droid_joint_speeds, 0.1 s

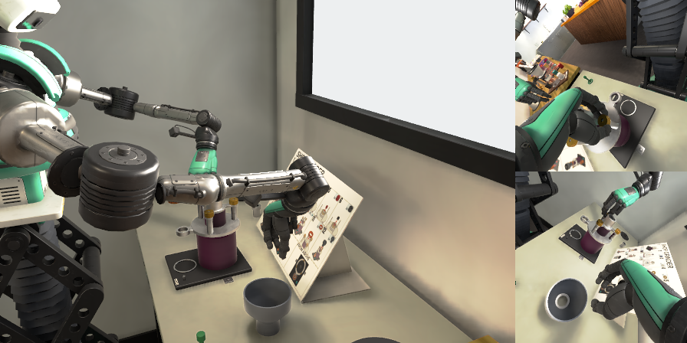R joints 63 57 -72 74 114 -72 -83, 483 -289 195, 0 0 -100, 1 100 0, 30, tips 14 24 124, 24 69 125, 6 69 126, -10 40 66, -22 39 59. L joints 62 38 -76 92 103 -73 -73, 395 49 193, 0 0 -100, 48 88 0, 17, tips 17 -30 124, 24 -61 126, 6 -62 125, -10 -40 64, -21 -39 58. Torso joints 370. Base. Camera 172 -972 651, 34 87 -35, 93 -37 -2

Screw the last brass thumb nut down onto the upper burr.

[0.00, 0.00, 0.00, 0.00, 0.00, 0.00, 0.00, 0.69, 0.000, 0.000, 0.000, 0.000, 0.000, 0.000, 0.000, 0.000, 0.000, 0.000, 0.000, 0.000, 0.000, 0.000, 0.000, 0.08, -0.26, -0.03, -0.31, 0.08, -0.46, -0.63, 0.99, 0.000, 0.000, 0.000, 0.002, 0.010, -0.002, -0.003, 0.010, -0.005, 0.000, 0.000, -0.010, -0.002, 0.005, -0.015, 0.000, 0.000, 0.000, 0.00]
